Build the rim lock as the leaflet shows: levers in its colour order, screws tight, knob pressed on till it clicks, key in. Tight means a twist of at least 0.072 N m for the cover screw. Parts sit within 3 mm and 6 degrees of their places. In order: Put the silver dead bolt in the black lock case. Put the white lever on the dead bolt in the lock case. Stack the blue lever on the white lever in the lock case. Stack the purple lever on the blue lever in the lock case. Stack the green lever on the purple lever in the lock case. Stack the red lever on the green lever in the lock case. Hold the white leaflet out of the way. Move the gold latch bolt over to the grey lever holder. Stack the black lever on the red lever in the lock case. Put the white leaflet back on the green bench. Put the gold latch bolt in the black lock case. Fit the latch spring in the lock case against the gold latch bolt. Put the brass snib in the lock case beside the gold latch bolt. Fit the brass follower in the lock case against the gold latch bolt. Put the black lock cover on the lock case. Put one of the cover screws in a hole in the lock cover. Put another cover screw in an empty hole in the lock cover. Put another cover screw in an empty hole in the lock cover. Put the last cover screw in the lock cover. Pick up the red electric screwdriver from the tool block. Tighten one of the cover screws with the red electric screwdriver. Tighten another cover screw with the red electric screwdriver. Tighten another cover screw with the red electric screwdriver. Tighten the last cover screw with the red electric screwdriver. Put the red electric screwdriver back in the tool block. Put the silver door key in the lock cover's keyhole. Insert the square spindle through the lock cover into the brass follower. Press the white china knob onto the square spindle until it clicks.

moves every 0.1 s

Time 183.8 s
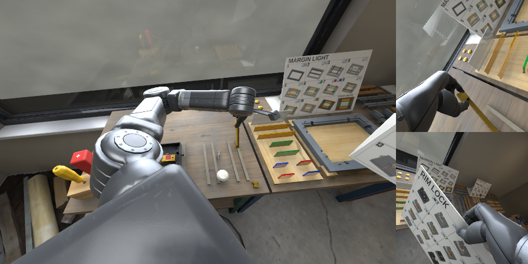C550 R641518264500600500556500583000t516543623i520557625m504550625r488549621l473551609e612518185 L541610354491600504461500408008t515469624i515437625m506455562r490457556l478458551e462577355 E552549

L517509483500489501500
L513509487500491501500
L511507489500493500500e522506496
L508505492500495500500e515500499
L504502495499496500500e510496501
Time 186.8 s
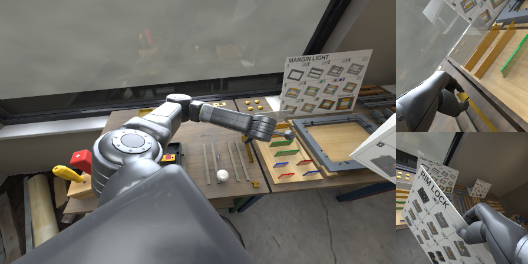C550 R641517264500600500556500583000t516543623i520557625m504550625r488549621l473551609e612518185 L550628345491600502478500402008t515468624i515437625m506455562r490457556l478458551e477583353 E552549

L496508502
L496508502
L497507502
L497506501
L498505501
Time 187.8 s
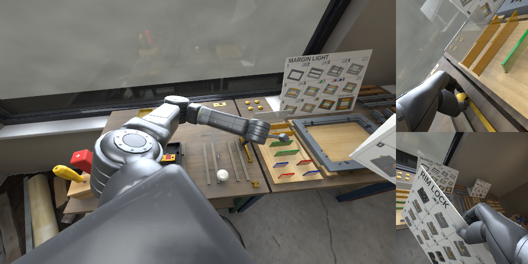C550 R641517264500600500556500583000t516543623i520557625m504550625r488549621l473551609e612518185 L549633347491600502478500402007t513468624i515436625m506455562r490457556l478458551e475584352 E552549

hold
hold
hold
hold
L499499500
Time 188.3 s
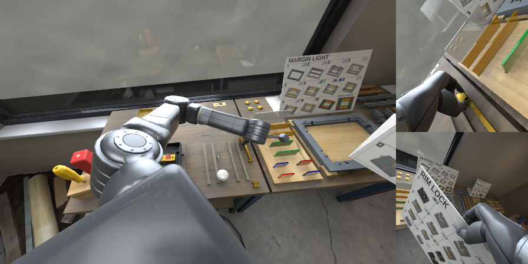C550 R641517264500600500556500583000t516543623i520557625m504550625r488549621l473551609e612518185 L549633347491600502478500402007t513468624i515436625m506455562r490457556l478458551e475584352 E552549

hold
hold
Lt505480493i504520492
L499498500
hold
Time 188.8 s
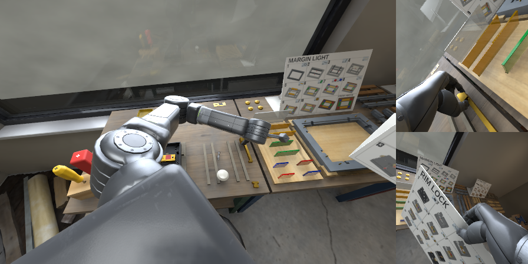C550 R641517264500600500556500583000t516543623i520557625m504550625r488549621l473551609e612518185 L549633347491600502478500402007t515468624i517437625m506455562r490457556l478458551e474584352 E552549

hold
hold
L499499499t502486495i501514495
Lt501496499i500504499
Lt500501500i500499500
Lt500502500
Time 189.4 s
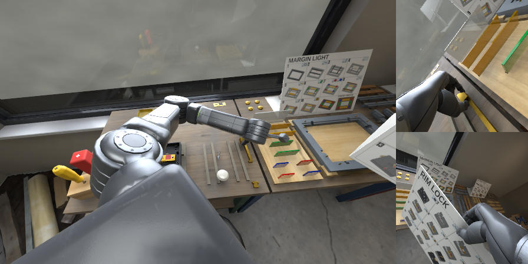C550 R641517264500600500556500583000t516543623i520557625m504550625r488549621l473551609e612518185 L549633347491600502478500402009t514469624i517435625m506455562r490457556l478458551e474584352 E552549

Lt500502500i500499500
Lt500502500i500498500
Lt501508500i500494500m500501502r500501502l500501501
Lt501509500i499494500m500501506r500501504l500502504
Lt501506500i499497500m500502507l501502506
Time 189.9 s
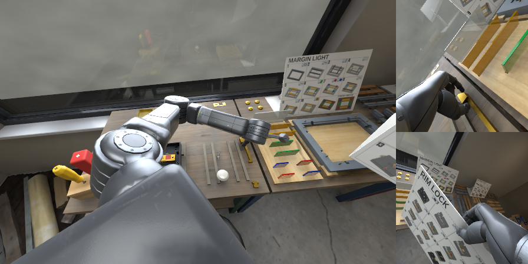C550 R641517264500600500556500583000t516543623i520557625m504550625r488549621l473551609e612518185 L549633347491600502478500402019t515477624i517429626m506456565r490458558l478459552e474584352 E552549

Lt500501500m500501507r500501506l500500504
Li499500500m500500505l500500502
Lm500500504r500501505l500500502
Lr500500502
Lm500500501r500500502l500500502
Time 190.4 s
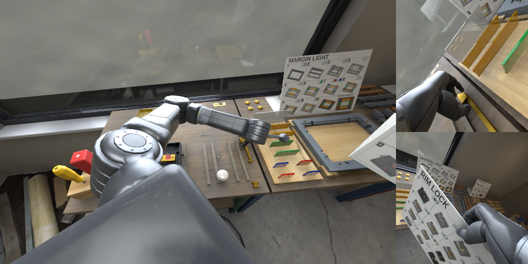C550 R641517264500600500556500583000t516543623i520557625m504550625r488549621l473551609e612518185 L549633347491600502478500402020t515478624i515428626m506457574r490459565l478460558e475584352 E552549

hold
Ll501500501
hold
L499496500l501501501
L499493500
L499486502500501500500
L497481507500504500500
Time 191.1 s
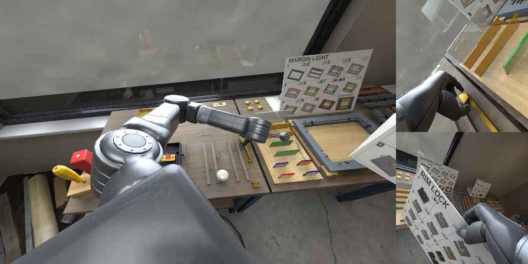C550 R641517264500600500556500583000t516543623i520557625m504550625r488549621l473551609e612518185 L548630347490600502478500402020t515478624i515428626m506457574r490460566l479461560e474583353 E552549

L494480517500509499500
L491483528499514499500
L487489540499519499500
L485494548499524498500
L483497554499526498500
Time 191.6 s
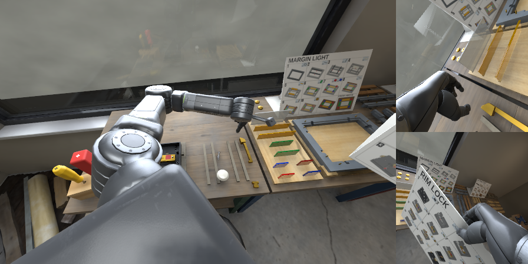C550 R641517264500600500556500583000t516543623i520557625m504550625r488549621l473551609e612518185 L544624363492600503452499412020t515478624i515428626m506457574r490460566l479461560e457573356 E552549

L482498554499527498500
L482498555498527497500e465476497
L483498554498527497500
L484497553499525497500
L486497548499523498500
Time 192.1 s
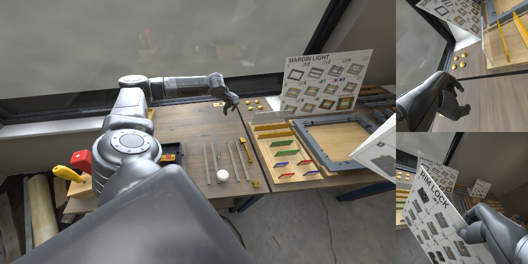C550 R641517264500600500556500583000t516543623i520557625m504550625r488549621l473551609e612518185 L536623391497600503417499444020t515478624i515428626m506457574r490460566l479461560e442563355 E552549

L486497546499522498500
L487497546499522499500
L487499544499521499500
L489502539499521499500
L490505532500517499500
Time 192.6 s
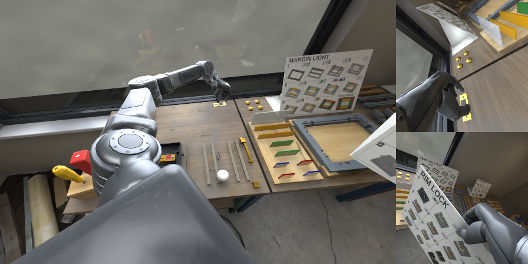C550 R641517264500600500556500583000t516543623i520557625m504550625r488549621l473551609e612517184 L529623415499600500402500479020t515478624i515428626m506457574r490460566l479461560e452566356 E552549

L493508521500512499500
L495509511500507500500
L498507504
L499504500
L499502499
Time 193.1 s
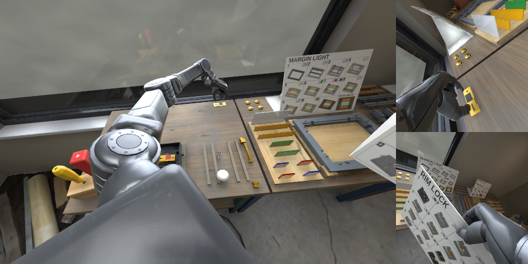C550 R641517264500600500556500583000t516543623i520557625m504550625r488549621l473551609e612517184 L527627421500600499400500491020t515478624i515428626m506457574r490460566l479461560e462569357 E552549

hold
hold
hold
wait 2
L500497498
hold
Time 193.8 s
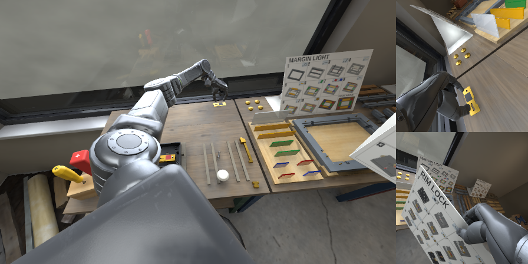C550 R641517264500600500556500583000t516543623i520557625m504550625r488549621l473551609e612517184 L527628421500600500400500491020t515478624i515428626m506457574r490460566l479461560e462569357 E552549

hold
hold
Li500499500m500500501
Lt500506501i501492501m499499507
Lt500518502i502483502m498492528
Lt500528500i505473500m498465546
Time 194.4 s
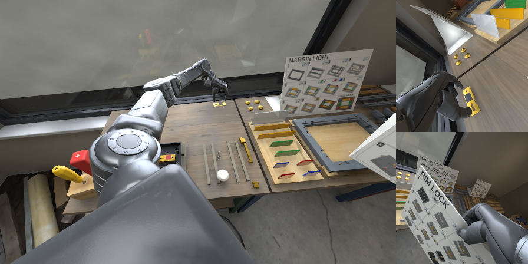C550 R641517264500600500556500583000t516543623i520557625m504550625r488549621l473551609e612517184 L527628421500600500400500491041t515490626i517414628m506454595r490460566l479461560e462569357 E552549

Lt500527497i506478498m500443540
Li506485497m501453519
Lm503471503
Lm501488500
hold
